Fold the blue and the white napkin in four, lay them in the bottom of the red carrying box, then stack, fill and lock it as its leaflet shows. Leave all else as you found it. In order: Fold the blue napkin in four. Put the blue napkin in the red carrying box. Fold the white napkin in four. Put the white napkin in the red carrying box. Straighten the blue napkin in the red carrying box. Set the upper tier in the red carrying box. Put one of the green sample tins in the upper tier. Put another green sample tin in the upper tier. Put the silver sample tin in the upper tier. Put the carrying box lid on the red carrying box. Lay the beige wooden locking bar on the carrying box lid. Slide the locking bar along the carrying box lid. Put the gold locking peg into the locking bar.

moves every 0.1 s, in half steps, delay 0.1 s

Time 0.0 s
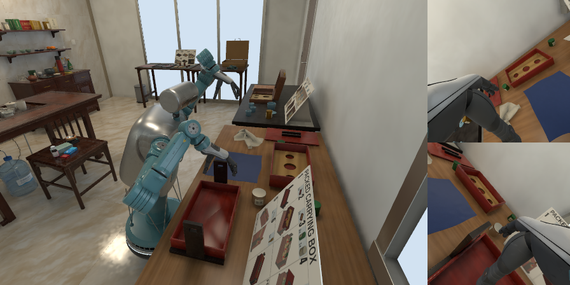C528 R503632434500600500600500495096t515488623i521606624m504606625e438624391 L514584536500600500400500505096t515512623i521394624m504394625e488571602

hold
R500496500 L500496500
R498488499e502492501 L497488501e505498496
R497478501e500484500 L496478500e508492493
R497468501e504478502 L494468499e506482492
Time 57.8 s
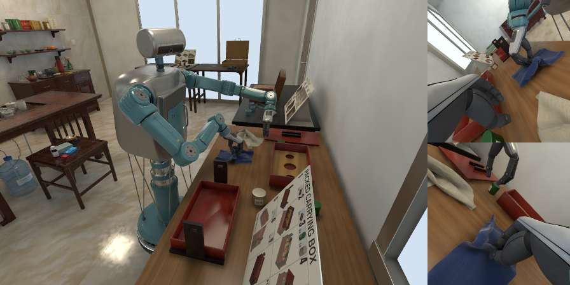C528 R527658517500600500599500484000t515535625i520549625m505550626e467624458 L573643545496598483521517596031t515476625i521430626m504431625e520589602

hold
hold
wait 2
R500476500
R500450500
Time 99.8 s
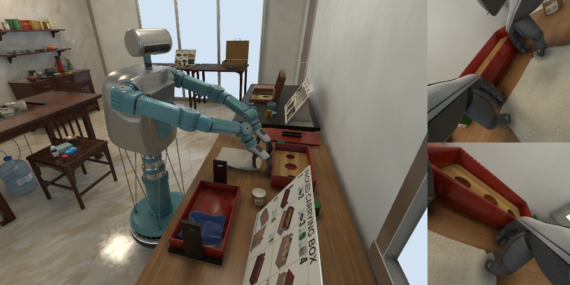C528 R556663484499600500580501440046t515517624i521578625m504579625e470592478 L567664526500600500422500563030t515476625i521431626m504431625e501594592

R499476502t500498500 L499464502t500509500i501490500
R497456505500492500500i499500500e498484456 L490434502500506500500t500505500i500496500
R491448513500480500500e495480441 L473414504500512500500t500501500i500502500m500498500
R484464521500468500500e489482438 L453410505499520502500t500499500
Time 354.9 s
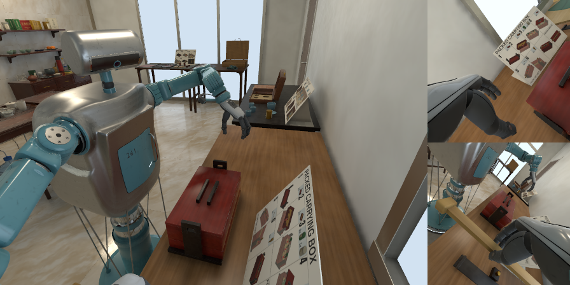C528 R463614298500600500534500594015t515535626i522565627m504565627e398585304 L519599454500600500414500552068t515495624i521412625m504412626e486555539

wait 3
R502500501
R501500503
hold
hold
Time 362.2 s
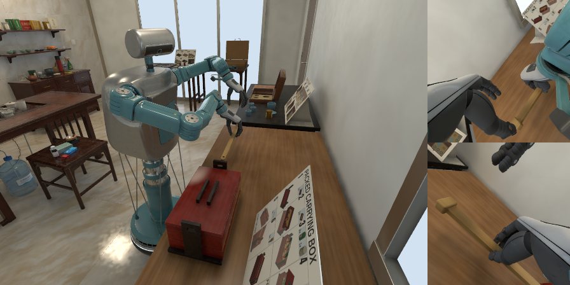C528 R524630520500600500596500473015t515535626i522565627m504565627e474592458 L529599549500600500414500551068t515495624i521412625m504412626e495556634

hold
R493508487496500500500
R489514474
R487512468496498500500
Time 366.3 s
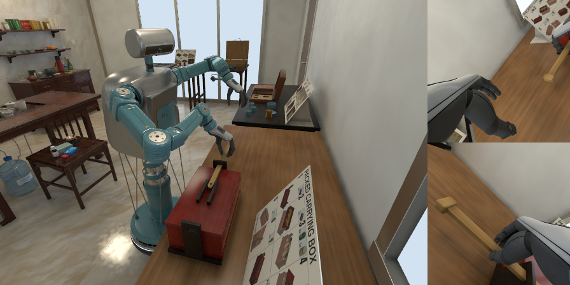C528 R510632471501600497596498473015t515535626i522565627m504565627e450591417 L529599548500600500414500551068t515495624i521412625m504412626e495555634

R479500428
R483498437
R487498451e457482471
R492500471
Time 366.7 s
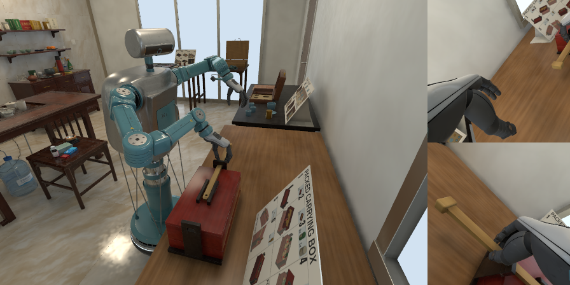C528 R506632457501600497596498473015t515535626i522565628m504565627e437589407 L529599548500600500414500551068t515495624i521412625m504412626e495555634

hold
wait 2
Rt499505499i500497500m500496499
Rt499500500i500499500m500499500
Rt500499500i500501500m500501500
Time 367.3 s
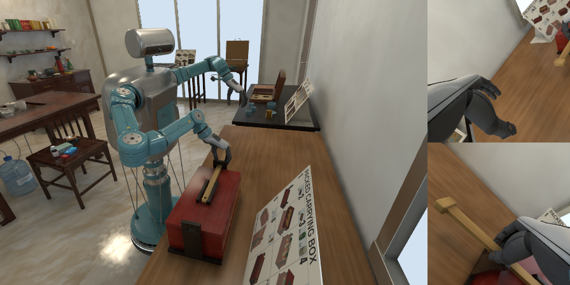C528 R505632454501600497596498473016t515534626i522565628m504565627e434587405 L529598548500600500414500551068t515495624i521412625m504412626e495555634

Rt500499500i500502500m500502500
Rt500499499i500503499m500502499
Rt500498499i500503499m500503499
Rt500492499i499505499m500507499
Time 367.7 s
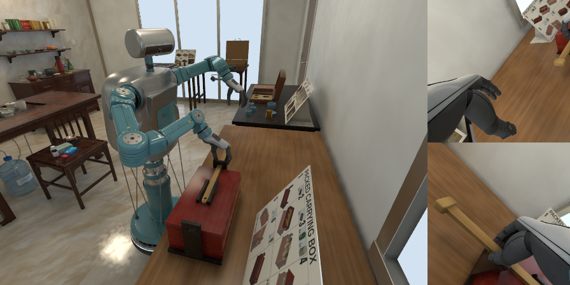C528 R505632454501600497596498473020t515532625i522567627m504567627e434587405 L529598548500600500414500551068t515495624i521412625m504412626e495555634

Rt500488499i499507499m500511499
Rt501488499i499507499m500510499
Rm500505499
Rm500499500
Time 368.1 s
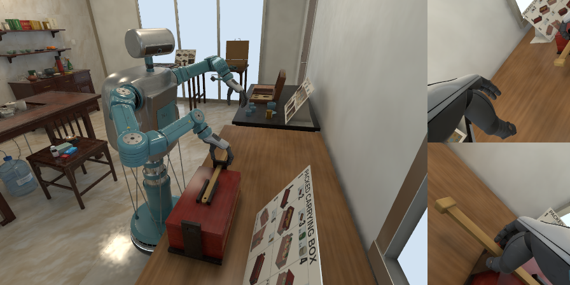C528 R505632454501600497596498473041t515520624i521575626m504578625e434587405 L529599548500600500414500551068t515495624i521412625m504412626e495555634

Rt500499500i500500499m500497500
hold
hold
R503496511502500501500
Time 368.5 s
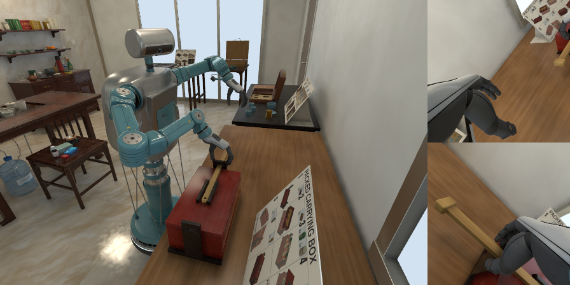C528 R505632454501600497596498473042t515518624i521575625m504576625e434587405 L529599548500600500414500551068t515495624i521412625m504412626e495555634

R509486530504500502500
R517478554505500503500
R518478577
R517480592502500501500
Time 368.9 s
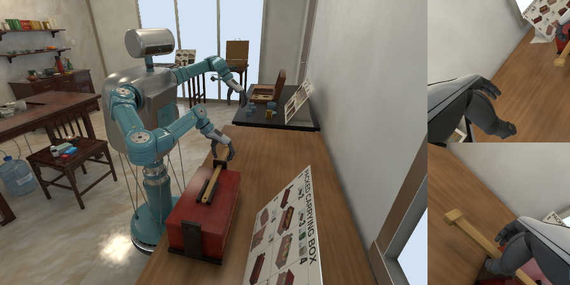C528 R507629462500600500596500473042t515518624i521575625m504576625e439588408 L529598548500600500414500551068t515495624i521412625m504412626e495555634

R515480600e581502565
R514486607e581500574
R511494609e575504582
R506506605e562512584
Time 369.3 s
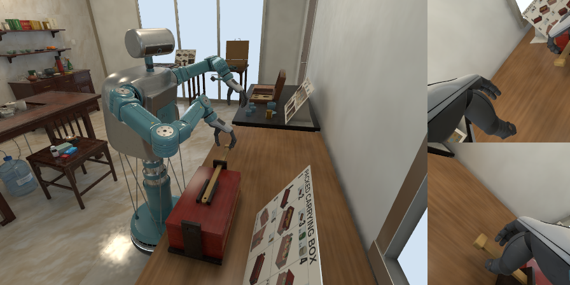C528 R510626484499600500596501473042t515518624i521575625m504576625e456588422 L529599548500600500414500551068t515495624i521412625m504412626e495555634

R504520597e549516580
R500532565
R495536518
R491530477
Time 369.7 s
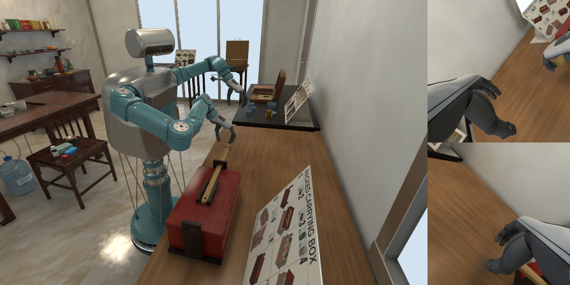C528 R511630501499600500596501473042t515518624i521575625m504576625e467592437 L529599549500600500414500551068t515495624i521412625m504412626e495555634

R489516456
R485504447
R482500439
R481500432
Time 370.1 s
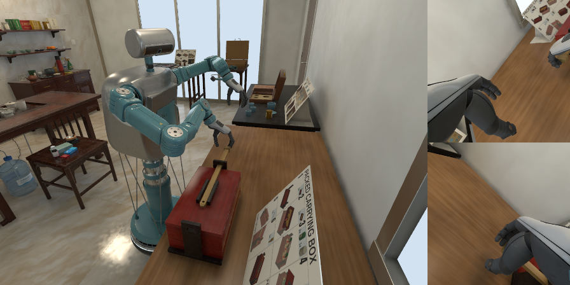C528 R508633492500600500596500473042t515518624i521575625m504576625e462594431 L529598549500600500414500551068t515495624i521412625m504412626e495555634

R480500426e449486437
R481500432e449484442
R483500442e454486454
R489500460
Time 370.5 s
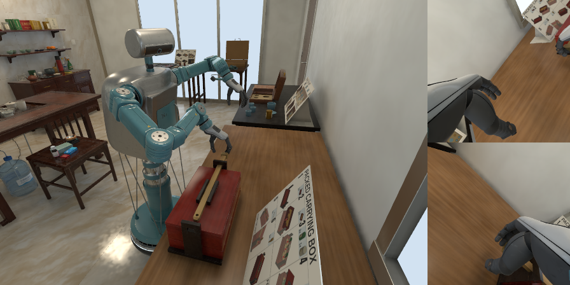C528 R504633477500600500596500473042t515518624i521575625m504576625e451592418 L529598548500600500414500551068t515495624i521412625m504412626e495555634

Rm500499500
R499500497
hold
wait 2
R500500496
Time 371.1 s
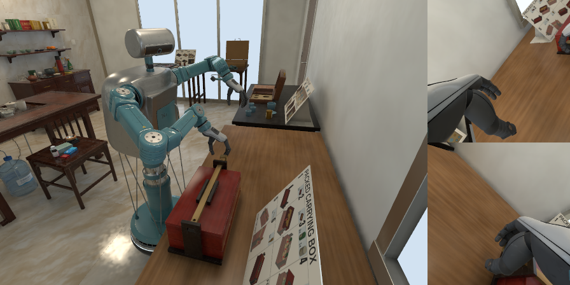C528 R503633474500600500596500473042t515518624i521575625m504575625e447591414 L529599548500600500414500551068t515495624i521412625m504412626e495555634

R498500490
R498500487
R498500487501500498500
R497500489
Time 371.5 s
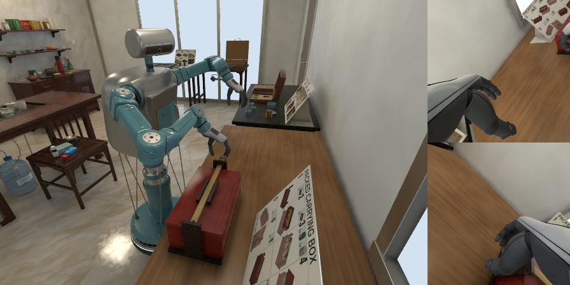C528 R503633472500600500596500473042t515518624i521575625m504575625e446590413 L529598548500600500414500551068t515495624i521412625m504412626e495555634

R497500489
R497500489
R497500489
R497500489
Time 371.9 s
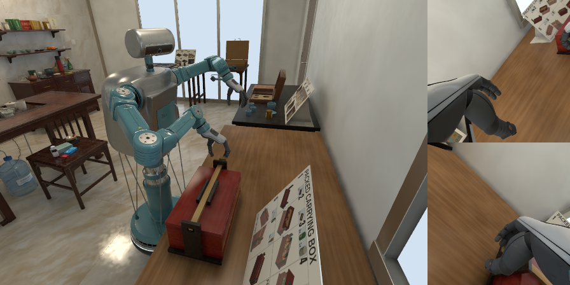C528 R502633469500600500596500473042t515518624i521575625m504575625e443590411 L529599548500600500414500551068t515495624i521412625m504412626e495555634

R497500489
R497500489
R498500487
R496500487
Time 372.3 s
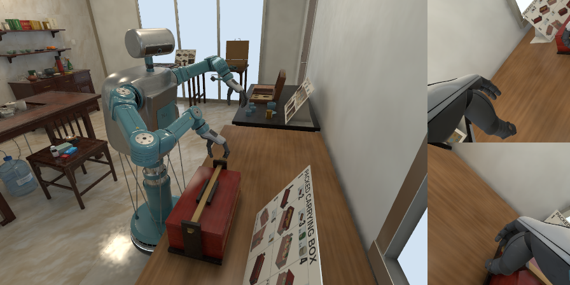C528 R502633467500600500596500473042t515518624i521575625m504575625e441589410 L529599548500600500414500551068t515495624i521412625m504412626e495555634

R495500488
R497500489
R498500490
R498500487
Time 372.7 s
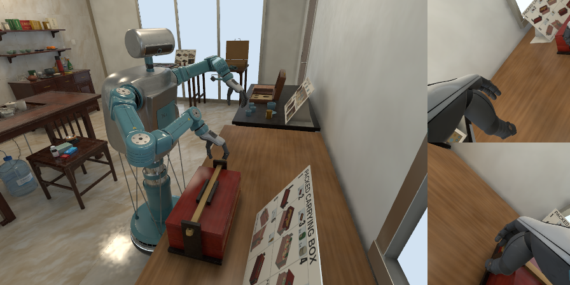C528 R501633465500600500596500473042t515518624i521575625m504575625e439589408 L529598549500600500414500551068t515495624i521412625m504412626e495555634

R498500487
R497500489
R497500489
R497500489
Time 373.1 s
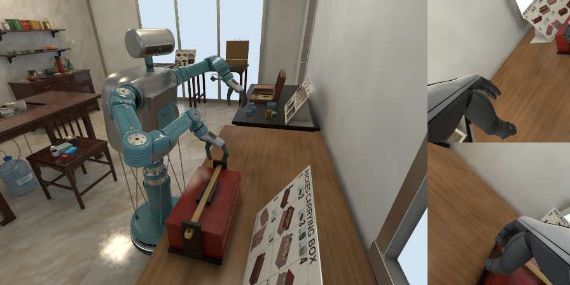C528 R500633462500600500596500473042t515518624i521575625m504575625e436588407 L529599548500600500414500551068t515495624i521412625m504412626e495555634

R497500492
hold
hold
R500498500m500501500
R503484508
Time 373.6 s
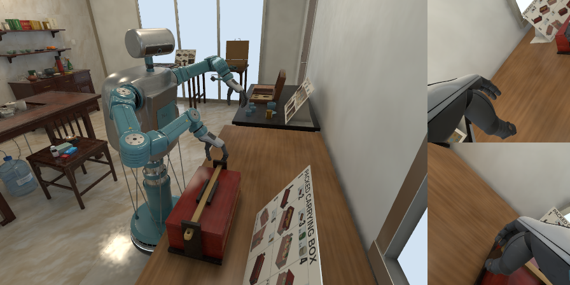C528 R500633461500600500596500474042t515518624i521575625m504575625e435588406 L529599549500600500414500551068t515495624i521412625m504412626e495555634

R508466520
R509446530
R508436529e541470517
R504440518
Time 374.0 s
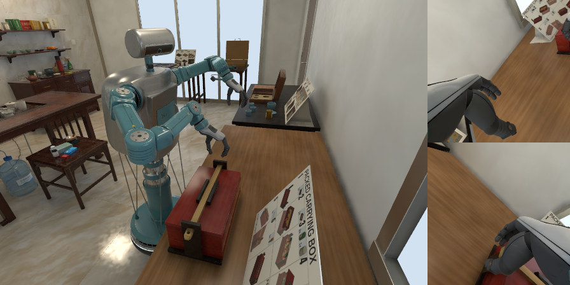C528 R501625465500600500596500473042t515518624i521575625m504576625e439586408 L529599548500600500414500551068t515495624i521412625m504412626e495555634

R503454506
R502476501
hold
hold
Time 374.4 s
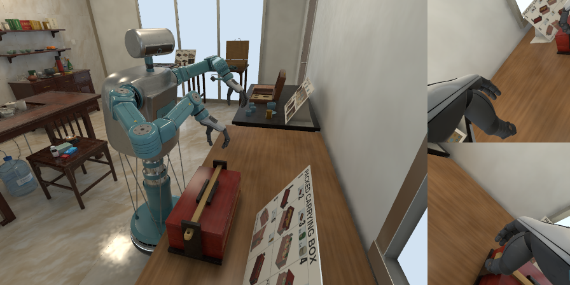C528 R502617467500600500596500473042t515518624i521575625m504576625e444581409 L529599548500600500414500551068t515495624i521412625m504412626e495555634

B500499500
B501493500
B503481501
B506468501
B508457501
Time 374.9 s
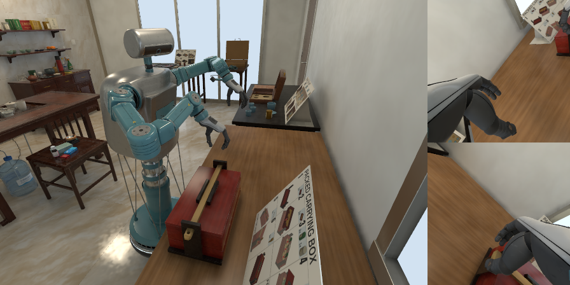C528 R501617462500600500596500473042t515518624i521575625m504576625e443581406 L528599544500600499414500551068t515495624i521412625m504412626e495555630

B510448501
B511442502
B511440502
B510441501
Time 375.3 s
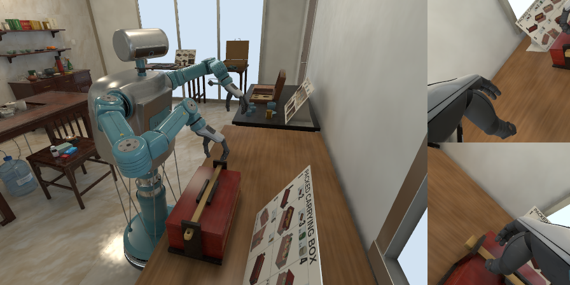C528 R499617438500600500597500474042t515518624i521575625m504576625e442581383 L526599520500600500414500551068t515495624i521412625m504412626e492555608

B510445501
R499498502 B509451502
B507460501
B505472501
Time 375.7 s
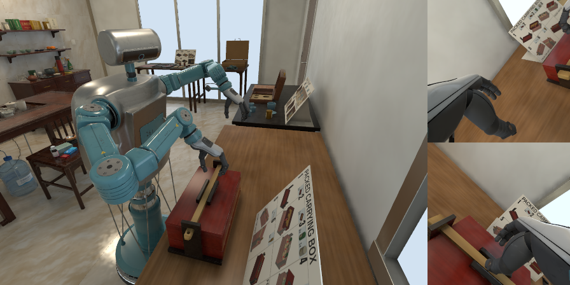C528 R497617414500600501597500474042t515518624i521575625m504576625e440581359 L523599496500600500414500550068t515495624i521412625m504412626e489555584

B503485500
hold
hold
hold
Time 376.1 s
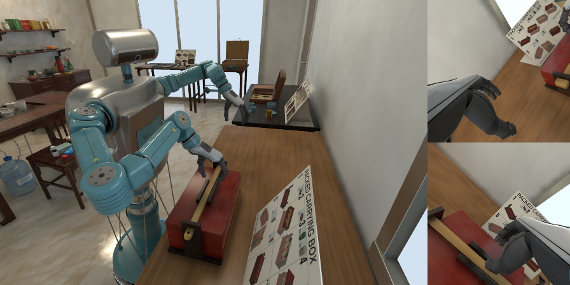C528 R496617409500600500597500474042t515518624i521575625m504576625e439581350 L523599490500600500414500550068t515495624i521412625m504412626e488555575

hold
hold
hold
hold
R499498477500502500500t500505500i500496500m500495500
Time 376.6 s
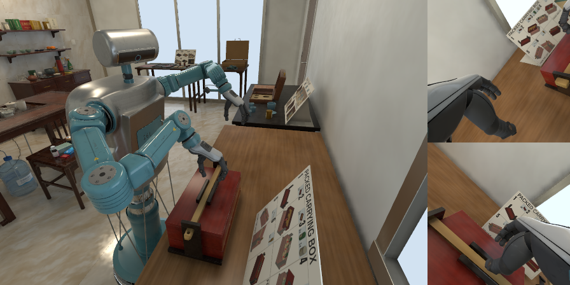C528 R496617409500600500597500474042t515518624i521575625m504576625e439581351 L523599491500600500414500551068t515495624i521412625m504412626e488555576

R500498448500504500500
R500496421500504500500m500495500
R500494405500506500500t500499500i500501500m500499500
R499494394500506500500t500504499i500498500m500498499
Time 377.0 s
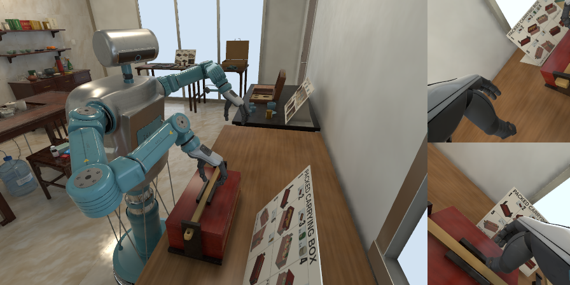C528 R497616399500600500596500472034t515522624i521572625m504571625e432580346 L523599491500600500414500551068t515495624i521412625m504412626e488555576

R499494389500508500500t500501500i500499500m500499500
R498494391500508500500t500502500
R498496391500508500500t500508499i500496500m500497500
R500496392498506499500t499500500i500501500m499500500
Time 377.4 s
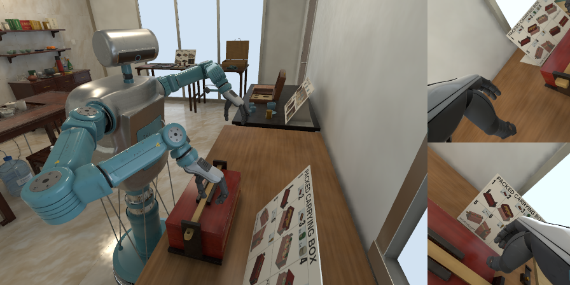C528 R496615377500600501594500467031t515524624i521571625m504570625e415577340 L523598491500600500414500551068t515495624i521412625m504412626e488555576

R500498392498506499500t500505499i500497499m500498499e453478491
R500502392500508500500t500497501i500500501m500501500
R498506391500508500500i500500501
R499518394500508500500
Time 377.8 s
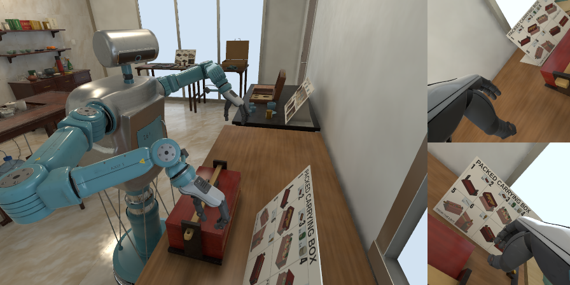C528 R496615354500600500593500463025t515528624i521569625m504568625e405574337 L523599491500600500414500550068t515495624i521412625m504412626e489556576

R500528396498508499500
R500542401498508499500t500499500
R499550402498508499500
R498560409500506500500
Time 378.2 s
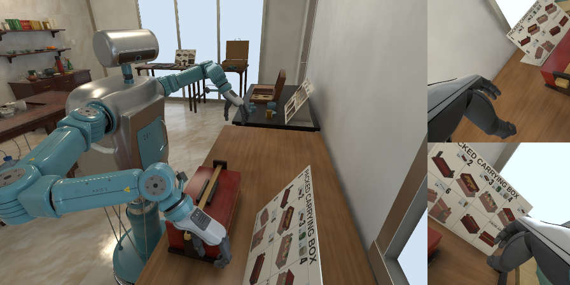C528 R496620332500600500591500457029t515525624i521569626m504569625e401574337 L523598491500600500414500550068t515495624i521412625m504412626e488556576

R500566414500506500500
R500568414498508499500
R501568417498508499500
R499568420498508499500
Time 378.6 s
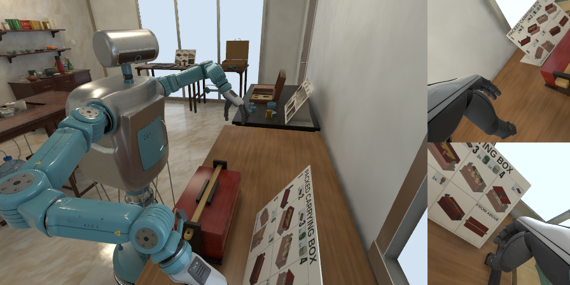C528 R496634313500600501588500453030t515524624i521569626m504569625e403578338 L523598491500600500414500550068t515495624i521412625m504412626e488556576

R499568428498506499500
R500558448
R500546473500502500500
R501526489
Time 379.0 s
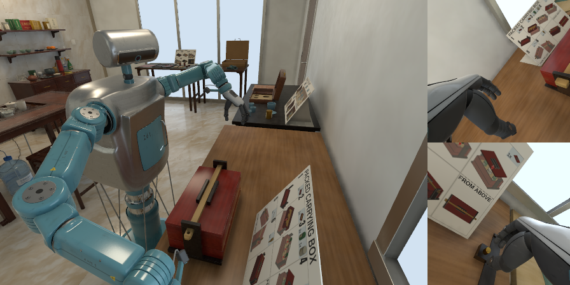C528 R496647298500600500586500450030t515524624i521569626m504569625e411584340 L523599491500600500414500550068t515495624i521412625m504412626e489556576

hold
hold
hold
hold
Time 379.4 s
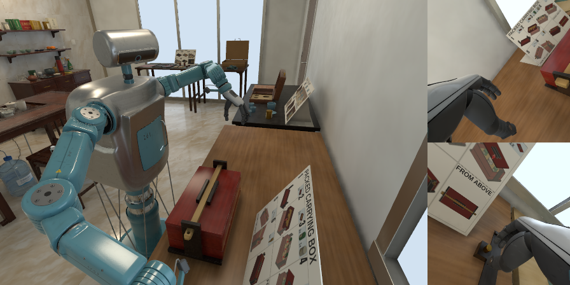C528 R496651297500600501586500449030t515524624i521569626m504569625e412586340 L523598491500600500414500551068t515495624i521412625m504412626e489556576

hold
R501498503
hold
hold
hold
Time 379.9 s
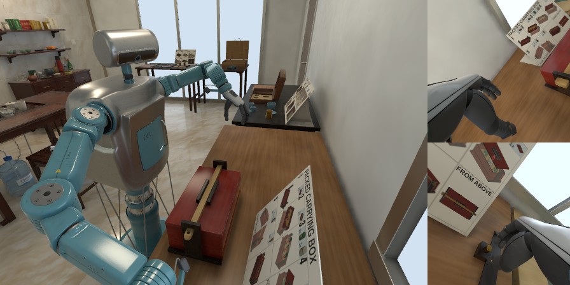C528 R496651297500600500586500449030t515524624i521569626m504569625e412585340 L523598491500600500414500551068t515495624i521412625m504412626e489556576

R512512504
R519524507497502501500
R517534507
R507532504
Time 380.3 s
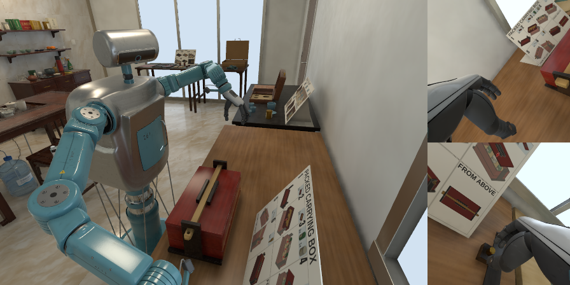C528 R498654298500600499586500448030t515524624i521569626m504569625e414587341 L523599491500600500414500550068t515495624i521412625m504412626e489556576

R500522500
hold
R500500500
hold
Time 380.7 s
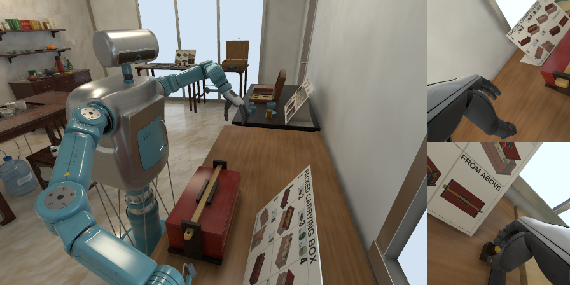C528 R499657298500600499586500448030t515524624i521569626m504569625e416589342 L523598491500600500414500551068t515495624i521412625m504412626e489556576

hold
Rt500505500i500494500m500496500
hold
Rt500505500i500494500m500495500
Rt500505500i500494500m500495500
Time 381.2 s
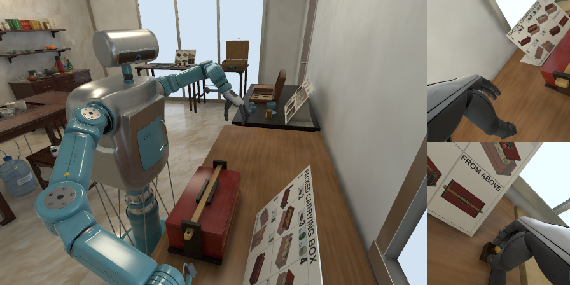C528 R499657298500600499586500448023t515528624i521565626m504566625e416589342 L523598491500600500414500550068t515495624i521412625m504412626e489556576

Rt500504500i500494500m500495500
Rt500504500i500494500m500495500
Rt500505500i500493500m500495500
Rt500500499i500498499m500495500
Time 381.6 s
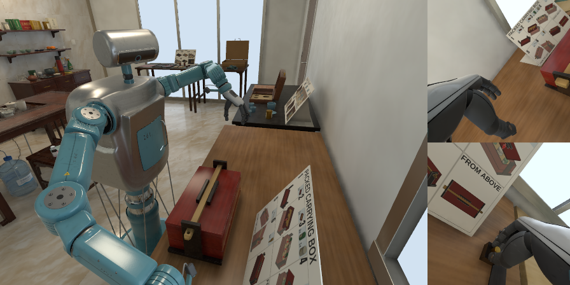C528 R499657298500600499586500448012t515532625i521559626m504560625e416589342 L523599491500600500414500550068t515495624i521412625m504412626e489556576

Rm500495500
Rt500506498i500494498m500500499
Rt501512497i500492498m500500499
hold
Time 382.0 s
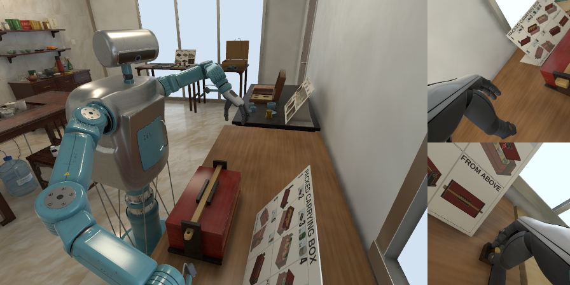C528 R499657298500600499586500448010t515532624i521556625m504556626e416589342 L523599491500600500414500550068t515495624i521412625m504412626e489556576

Rt501510498m500498499
Rm500497498
Rt501508498
hold
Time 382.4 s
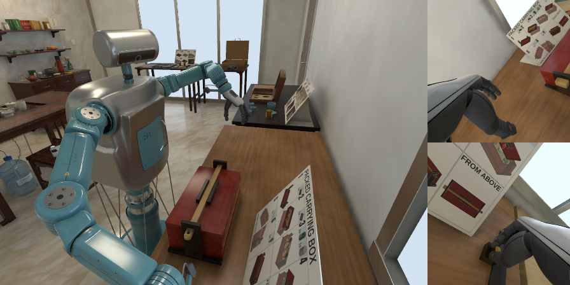C528 R499657298500600499586500448007t515535624i522555626m504558625e416589342 L523598491500600500414500550068t515495624i521412625m504412626e489556576

hold
R499478502e494482495
R498456508t501509497i499493498
R491442531t501510497m501496499
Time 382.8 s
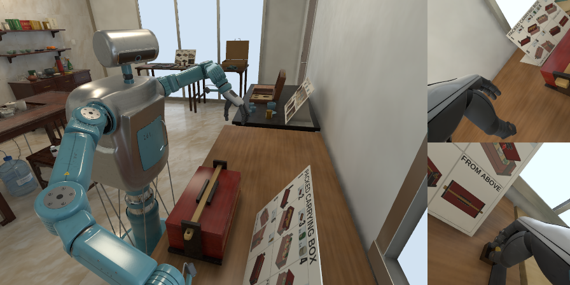C528 R499656298500600499586500448007t515535624i522555626m504558625e416588342 L523599491500600500414500551068t515495624i521412625m504412626e488556576

R483442559502498501500
R476442576t501511497i499492497
R474446585i498491497m500495498
R472450589500498500500
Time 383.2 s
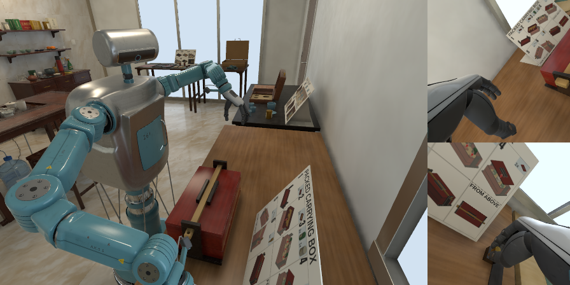C528 R496644309500600499586500449007t515535624i522555626m504558625e406581338 L523599491500600500414500551068t515495624i521412625m504412626e488555576

R472452589i499492497
R474452588502498501500t502512496
R474450588502498501500
R473450587502498501500
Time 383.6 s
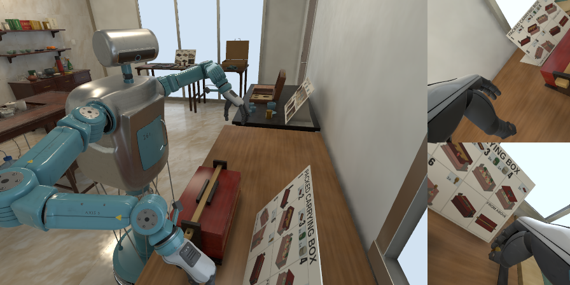C528 R490634327500600499586499450006t515534624i521554626m504558625e396575337 L523599491500600500414500551068t515495624i521412625m504412626e488555576

R473450587502498501500
R474450588502498501500
R474452588
R475456586502498501500
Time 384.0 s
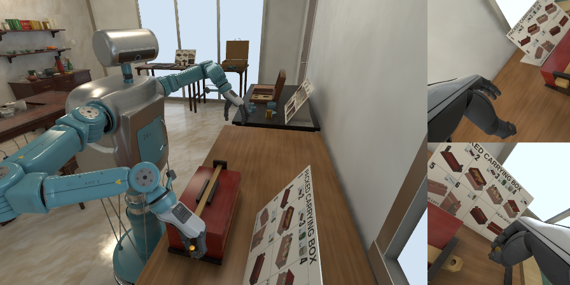C528 R484623345500600499587499451006t515535624i522555626m504558625e392572337 L523598491500600500414500550068t515495624i521412625m504412626e488555576

R476468580
R484498553502498501500
R492524523
R499524506
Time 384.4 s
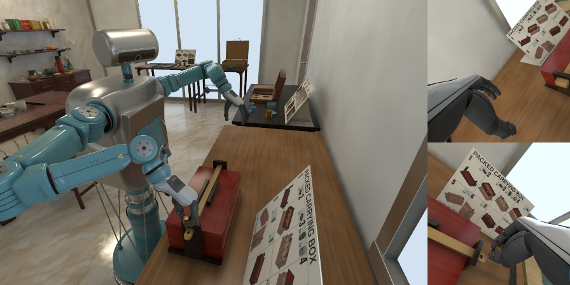C528 R479617361500600499587500452006t515535624i522555626m504558625e393572337 L523598491500600500414500550068t515495624i521412625m504412626e488555576

hold
hold
hold
R500502500498500499500
